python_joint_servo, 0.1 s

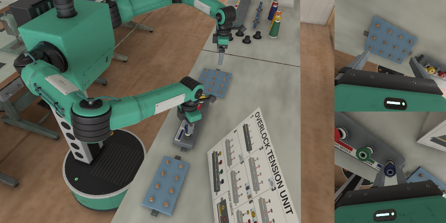R joints 97 27 -107 93 -85 76 -162, 612 -97 82, 1 -1 -100, 73 -69 1, 27. L joints 98 54 -96 92 -85 90 -126, 627 346 169, 0 0 -100, 27 -96 0, 110. Torso joints 629. Base. Camera 799 -753 848, -28 66 -70, 93 37 -2
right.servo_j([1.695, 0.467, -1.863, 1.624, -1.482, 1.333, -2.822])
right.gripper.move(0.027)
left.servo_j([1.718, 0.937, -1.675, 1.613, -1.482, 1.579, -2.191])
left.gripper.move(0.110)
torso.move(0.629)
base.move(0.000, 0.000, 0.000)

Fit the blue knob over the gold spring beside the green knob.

right.servo_j([1.695, 0.466, -1.867, 1.624, -1.481, 1.332, -2.630])
right.gripper.move(0.022)
left.servo_j([1.718, 0.937, -1.675, 1.612, -1.482, 1.580, -2.192])
